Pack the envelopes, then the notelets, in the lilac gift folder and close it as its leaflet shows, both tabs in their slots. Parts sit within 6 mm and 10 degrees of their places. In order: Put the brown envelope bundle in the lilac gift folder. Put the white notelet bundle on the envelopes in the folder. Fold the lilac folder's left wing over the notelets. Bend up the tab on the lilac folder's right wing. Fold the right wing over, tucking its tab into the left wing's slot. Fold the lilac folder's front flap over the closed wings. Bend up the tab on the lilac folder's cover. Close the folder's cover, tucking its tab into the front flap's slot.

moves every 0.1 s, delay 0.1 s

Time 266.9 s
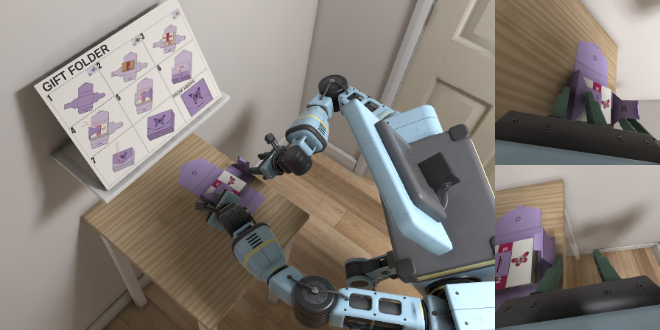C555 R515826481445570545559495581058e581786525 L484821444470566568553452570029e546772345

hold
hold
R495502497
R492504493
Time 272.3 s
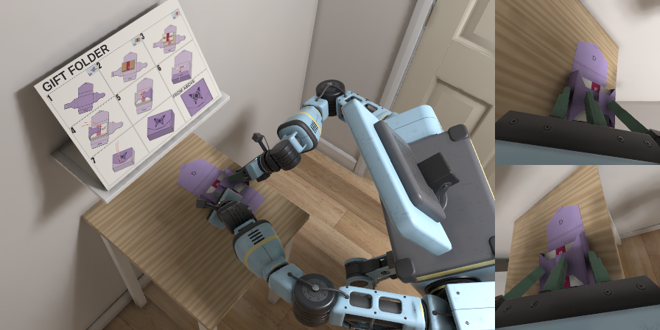C555 R498821465429570512553541574041e579789523 L484820444469568566552453572028e545770345

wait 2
R500501500 L500499500501500499500
R501499501 L500498500
R501497501 L499498500
R500496501
R500497500
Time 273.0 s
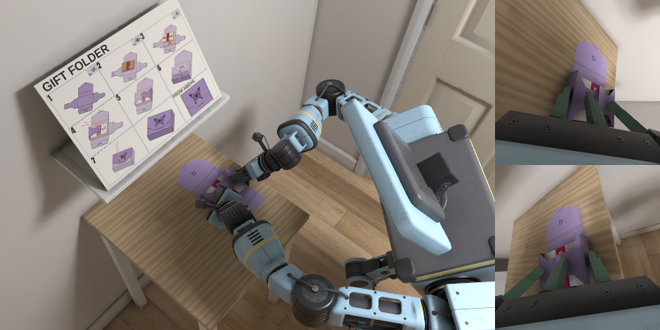C555 R498820465430570512553541574040e579789523 L484820444469568567551452572028e545770345

hold
hold
hold
hold
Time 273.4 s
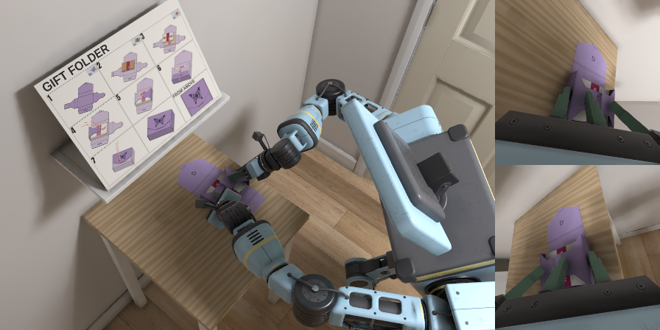C555 R498820466430570512553541574040e579788523 L484820444469568567551452572028e545770345

hold
R499502500
R499503499
R500504499
R500504500
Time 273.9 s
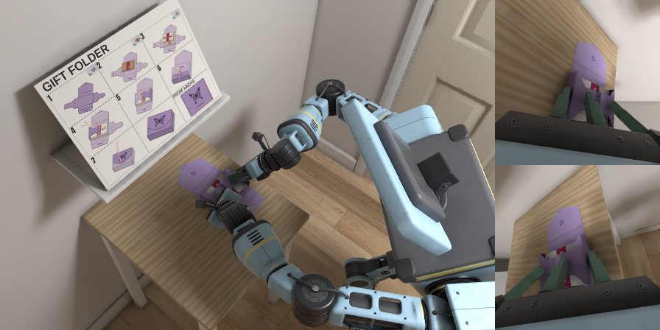C555 R498820465430570512553541574040e579789523 L484820444469568567551452572028e545770345

R500504500
hold
L500500500
hold
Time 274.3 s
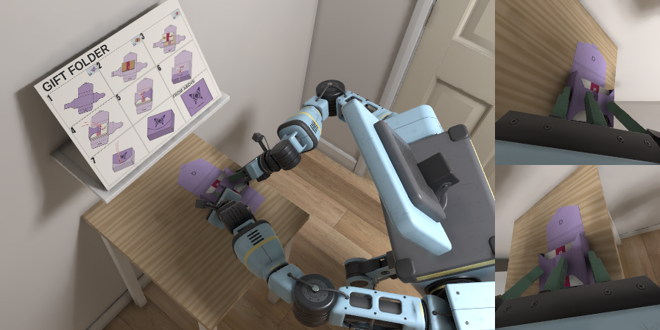C555 R498821465429570512553541574041e579789523 L484819444469568567551452572028e545770345

hold
hold
R500501501
R501499501
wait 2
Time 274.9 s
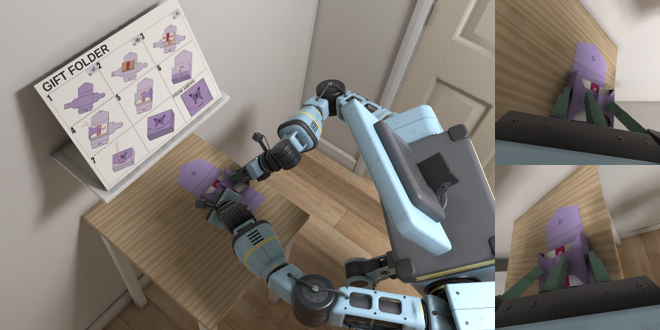C555 R498821466430570512553541574040e579789523 L484819444469568567551452572028e545770345

hold
hold
hold
R500501500
R499502499
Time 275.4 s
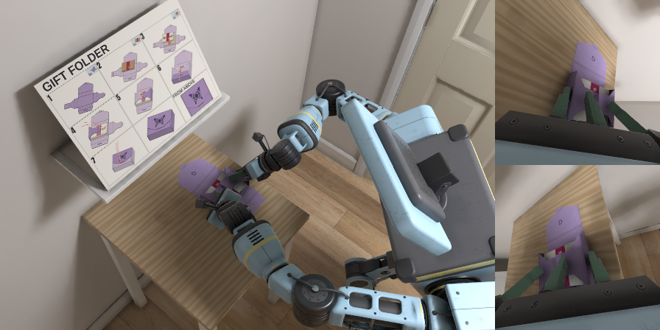C555 R498821466430570512553541574040e579789523 L484819444469568567551452572028e545770345

R499503499
R500504500
R500505500
R500506500
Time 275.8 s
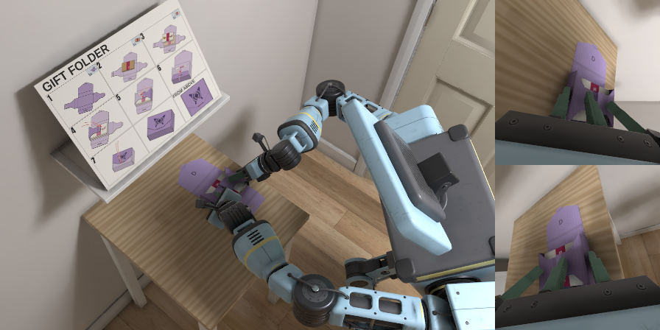C555 R498821465429570512553541574041e579789523 L484819444469568567551452572028e545770345

hold
hold
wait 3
R500504501
R501503501
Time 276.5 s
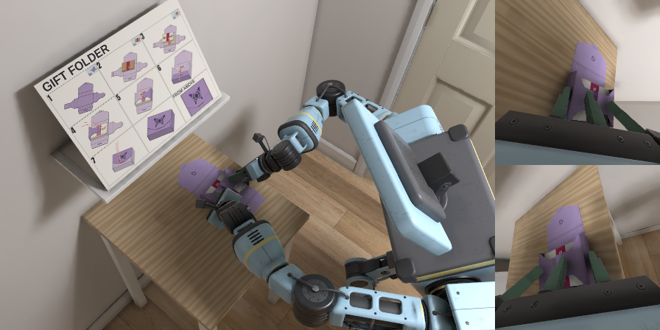C555 R498821465429569512553542574041e580789523 L484819444469568567551453572028e545770345

R501501501
R500500500501500499500e498496500
R500500500
R500500500
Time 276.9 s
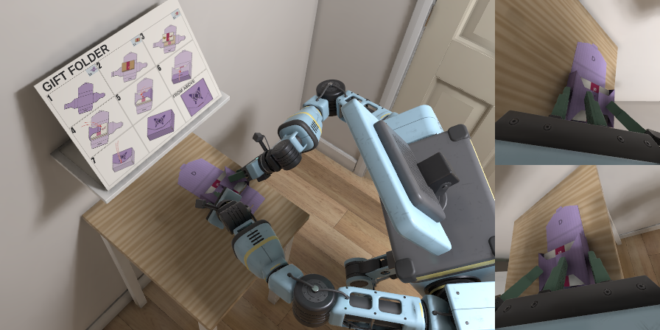C555 R498821465429570512553541574040e579789523 L484819444469568567551453572028e545770345

hold
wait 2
R500501500
R500502499
R500504499
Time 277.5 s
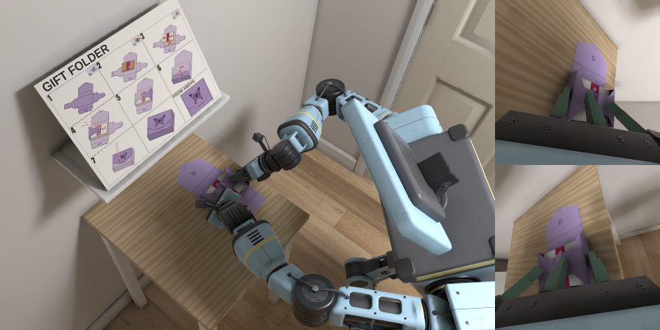C555 R498821465429570512553541574040e579788523 L484819444469568567551452572028e545770345

R500505499
R500506500
R500507500
hold
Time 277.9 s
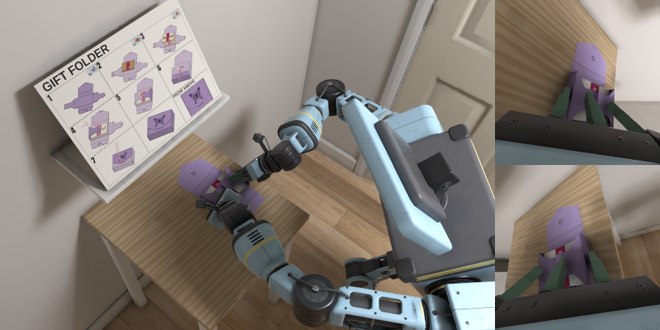C555 R498821465429569512553541574041e579789523 L484819444469568567551453572028e545770345

hold
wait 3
R500505500
R500503500
R500504500
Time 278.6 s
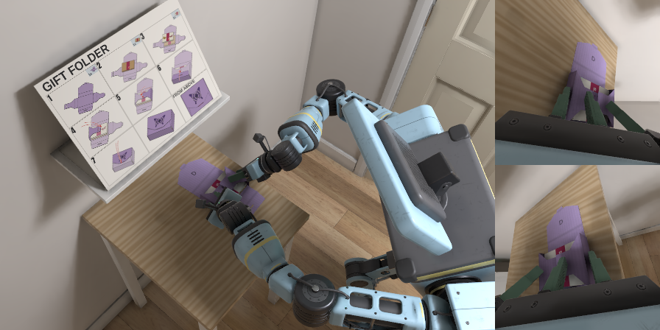C555 R498821465428569512553542574041e579789523 L484819444469568567551453572028e545770345

R500505499
R500507499
R500508499
hold
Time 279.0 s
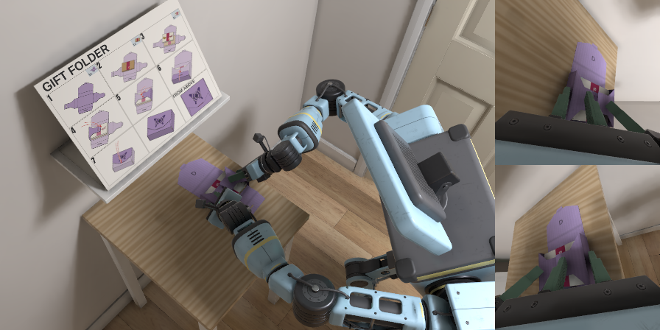C555 R498821465429569512553542574041e579789523 L484819444469568567551453572028e545770345

hold
hold
hold
hold
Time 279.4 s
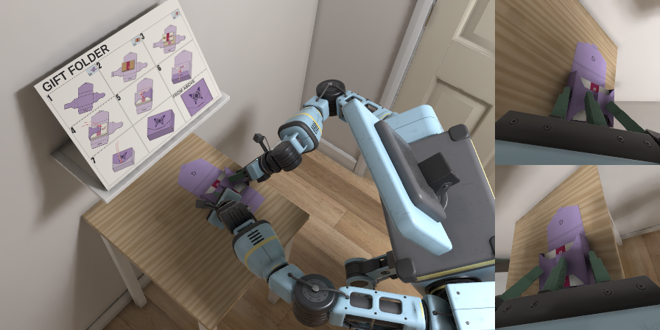C555 R498821465428569512553542574041e579789523 L484819444469568567551453572028e545770345

R500503500 L500501500
R501498500 L500502500
R501496501
R500496501 L500502499
R500498501
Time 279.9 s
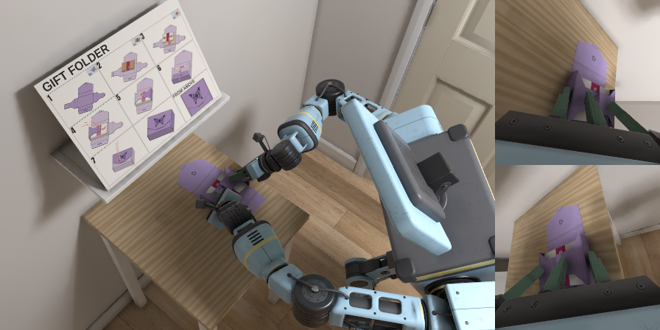C555 R498820465429570512553541574040e579788523 L484820444469568567551453572028e545770345

hold
L500500500
hold
hold
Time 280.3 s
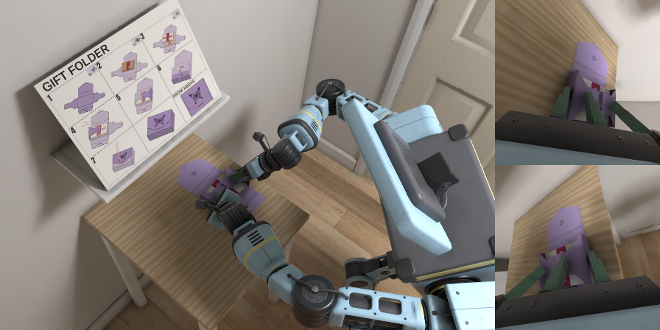C555 R498820465430570512553541574040e579788523 L484820444469568567551452571028e545771344

R500501500 L500501500500500501500
R500502500
R499502499 L500501500
hold
R500502499
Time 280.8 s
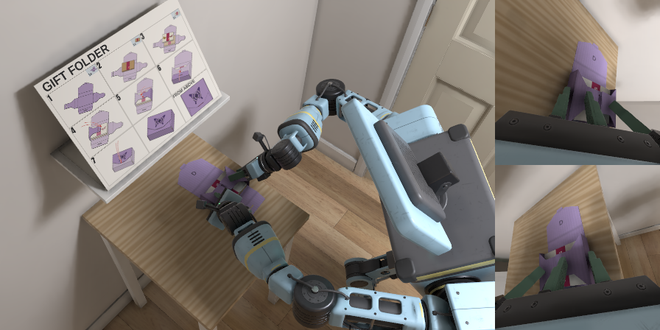C555 R498820465430570512553541574040e579788523 L484820444469567567552453571028e545770344

hold
R500503500
R500503500
R500503500
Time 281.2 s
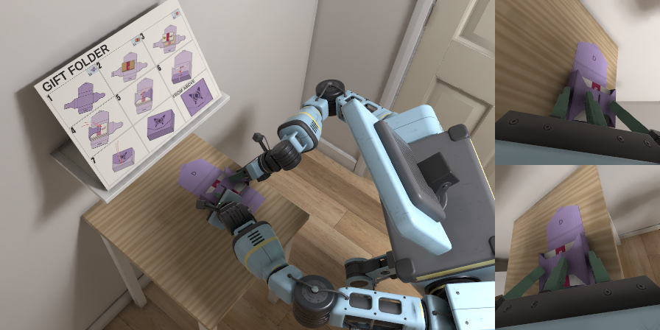C555 R498821465429570512553541574041e579789523 L484820444469567567552453571028e545770344

hold
hold
hold
hold
R500497501500500499507 L500497500499500500508
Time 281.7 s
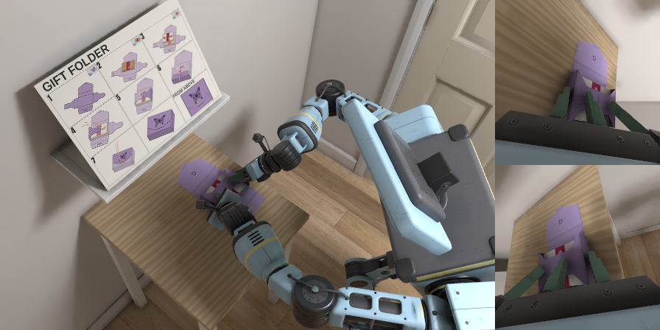C555 R498821465429570512553541574041e579789523 L484820444469567567552453571028e545771344

R501492502500500499513 L499492499499500500514
R500482504 L500483496500500500500
R498475505501499500500 L501476494501501501500e498483489
R495480503503493501500 L504481495500507502500
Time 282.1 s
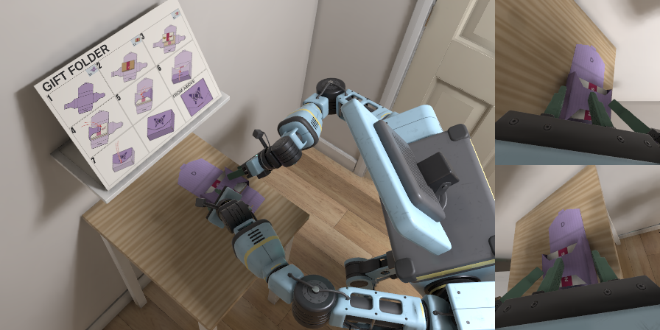C555 R498816466430570512553540574054e579787523 L484815442469568567552453572042e545768343

R492491501505487502495 L509492497500513504496
R489497501506484503500 L511499498500516505500
R488499500506482503494 L512500498500517506500
R488500500506482502500e507491507 L514502497500517506500
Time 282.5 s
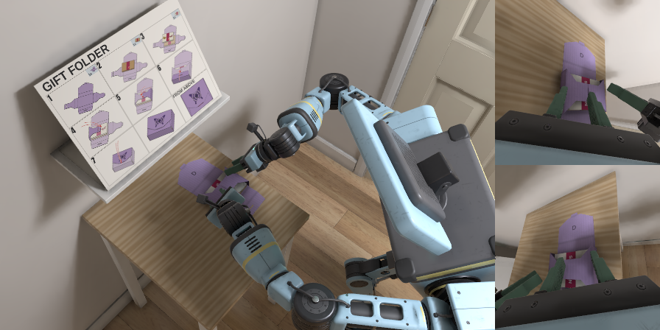C555 R494812467426568503536536586045e581784526 L488811441478566572568457560038e544768339

R487501500506483502497 L515502497500517505497
R486500500506483503500 L515502497500518505500
R487501500506483503497 L515502497500518506500
R488501500506483503500 L515502497500517506500
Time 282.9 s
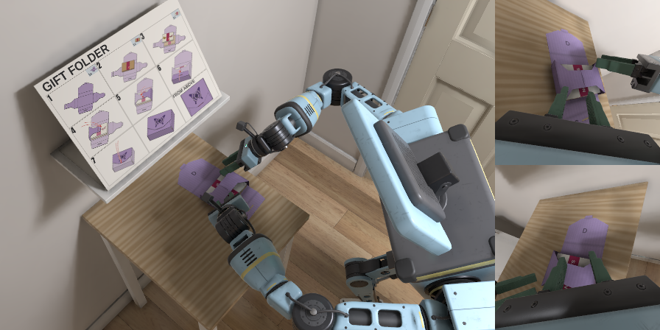C555 R489812467425566490511528595039e583781528 L494812439492564576584463539035e545773335

R487501500507482502497 L516502497499517505496
R487501501507482502500 L515502497499517505500
R487500500506483503500 L516503497500518506500
R488501500506483503500 L516503496500518506500
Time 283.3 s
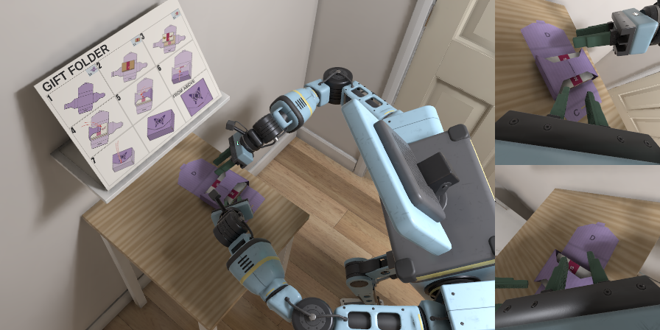C555 R483812467428565477485518597036e583780528 L501813438507564576594471516031e545777335

R488501500507482503494 L515502496500517505496
R488501501507482503500 L515502496500517505500
R488501501506483502500 L515502496500517506500
R488501500506483502500 L515502496500517506500
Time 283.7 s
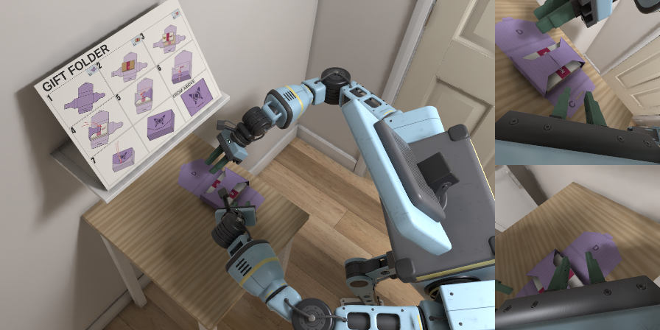C555 R478813468433565464459508591030e581779527 L508814435521565573597479491027e545779335

R488501500507482503494 L515503495500518505496
R489502500507482503500e488498492 L515503495499518505500
R489502501507483503500 L514502496499517506500
R490501501507483503500 L513502496500517506500
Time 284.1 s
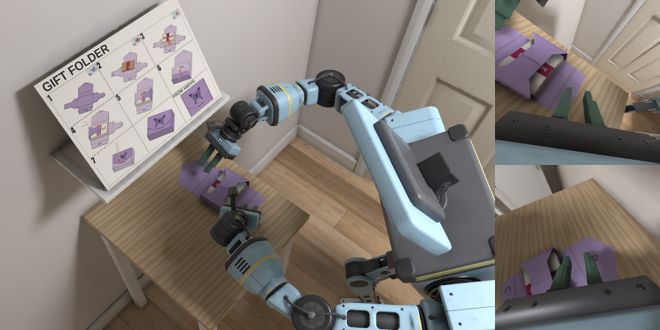C555 R473814468442567454437498578024e576779524 L514815433534567566593487465023e546779338

R491504501506483502496 L512504495500517505497
R491512501505486502500 L512510495500515504500
R491519501504489502500 L512515496500511504500
R495514501 L507512498500506502500
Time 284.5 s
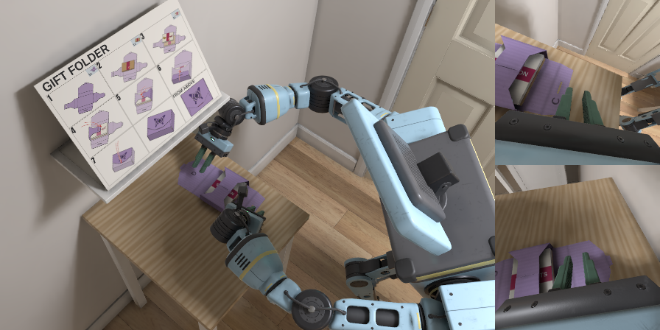C555 R469817468451570448421491561020e570780519 L519818431543570557583494444020e546780341

R498505500 L502504499
hold
hold
hold
R500510501 L500509499499500500500
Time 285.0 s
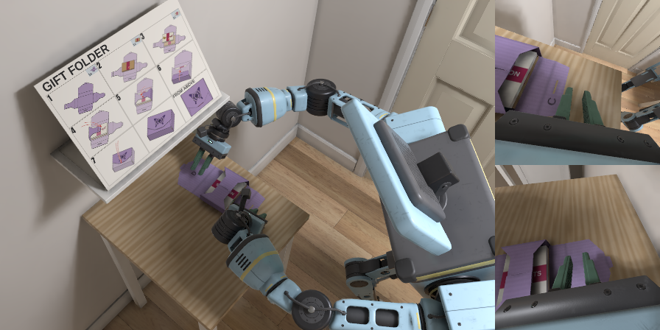C555 R468820468452570447419489558020e569782517 L520820431545570556581495441020e546781341

R500519501 L501516499
R500519501 L501515500
R500512500 L500510500
R500508500
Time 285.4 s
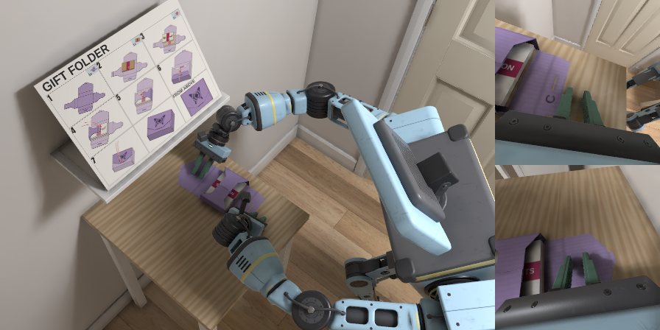C555 R468826469452570447420490558020e569785517 L521825430545571555581495441020e547783342

R501510500
R501510500501500499500
hold
R501510501
L500502500499500500500
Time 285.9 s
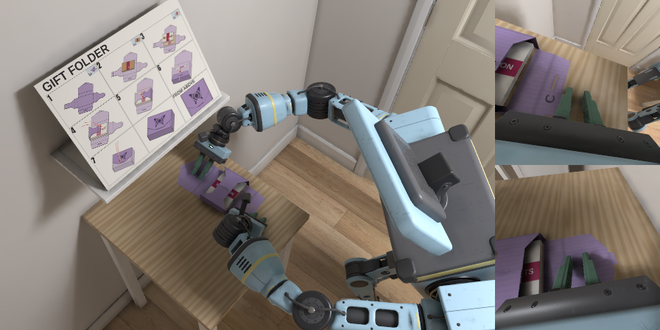C555 R468826468451569446420489559020e569785517 L521825430544571555581495441020e547784342

hold
hold
L496502502
L492501505
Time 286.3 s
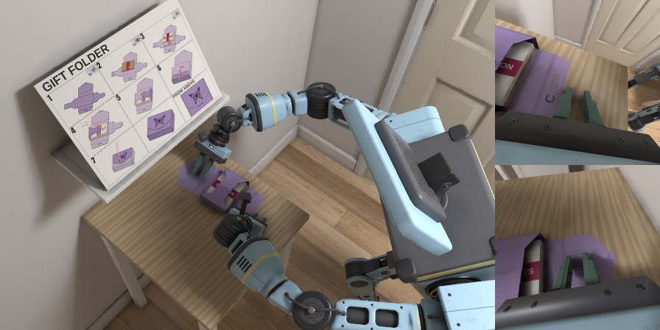C555 R468826469451569446420489559020e569785517 L521825430544571555581495441020e547784342

L493500505
L497498503
hold
hold
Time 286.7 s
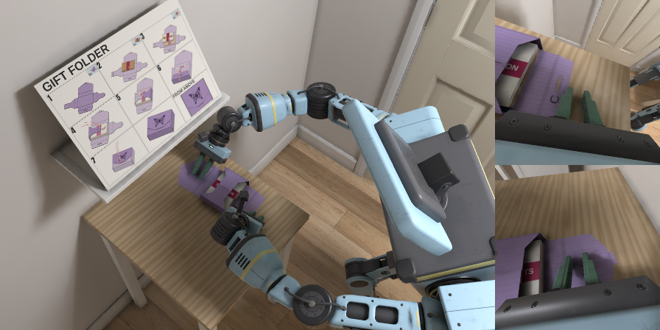C555 R468826469451569446420489559020e569785517 L519825431544571555581495441019e547783345

hold
L498499501
L498499502
L498497502
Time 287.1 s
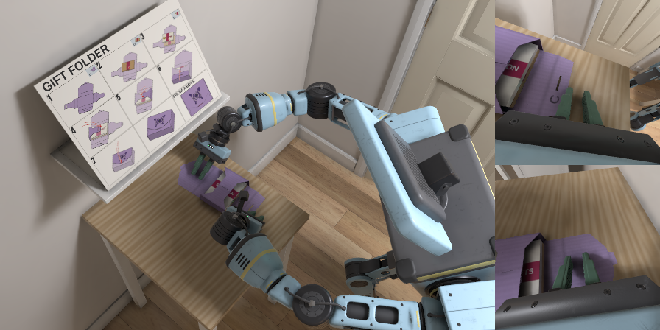C555 R468826469451569446420489559020e569785517 L519825431544571554581494441019e547782345

L497493502
L497489502
L496487503
L495487504
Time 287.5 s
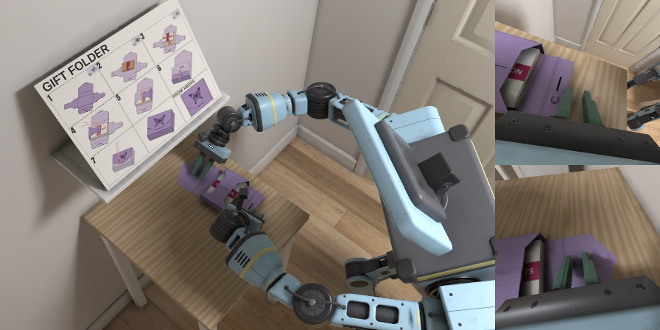C555 R468826469451569446420489559020e569785517 L519821432544571554581494441019e547781346

L494487504
L493487505
L493489505
L498494501
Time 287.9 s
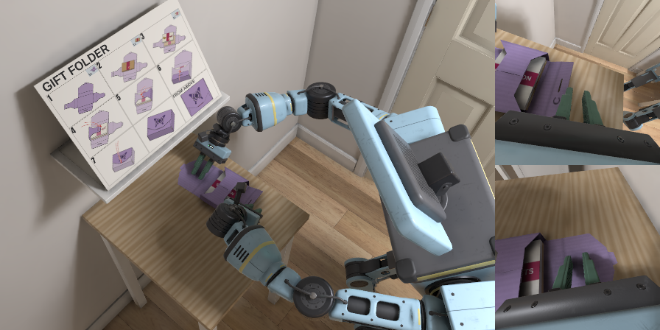C555 R468826469451569446420489559020e569785517 L517816433544571554581494441019e547777348

L504499497
L509510494
L511520492
L507524495
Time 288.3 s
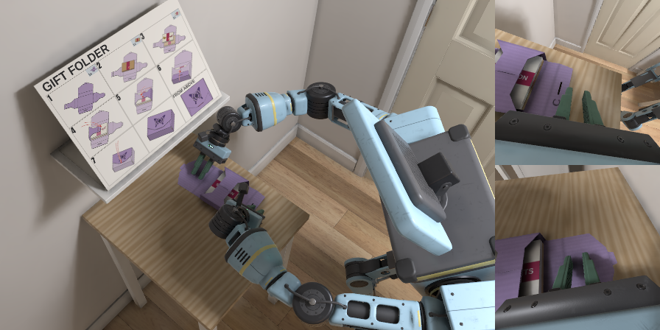C555 R468826469451569446420489559020e569785517 L519818431544571555581495442020e546778345

L501520499
L499513501
hold
hold
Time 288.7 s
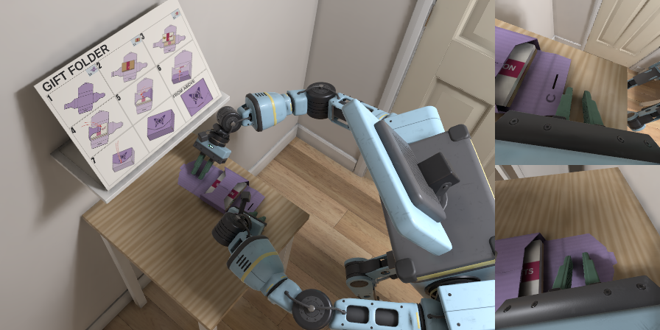C555 R468826469451569446420489559020e569785517 L520825431544571555581495441020e547783342

hold
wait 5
L496501502
L493500504
L492491505501500499500
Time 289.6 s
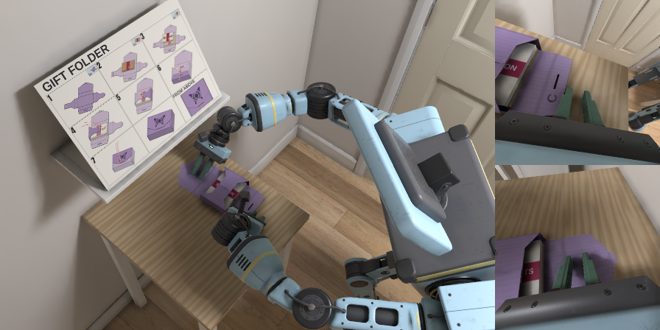C555 R468826469451569446420489559020e569785517 L519825431544571555581495441020e547783343

L492481505
L488477508
L484480510500499502500
L478485511502499508500
